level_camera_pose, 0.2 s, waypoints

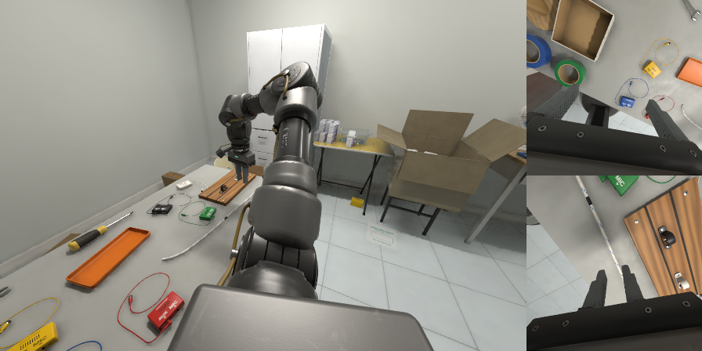R -87 367 656, 0 100 0, -76 0 65, 26. L -470 196 -4, 0 100 0, 14 0 99, 110. Base. Head -82 28. Camera 1267, 0 47 88, 100 0 0
R478592414500600500424500565026 L383549249500600500514500599110 B500500500 E500500

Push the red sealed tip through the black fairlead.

R485599423500600500415500553026 L382549249
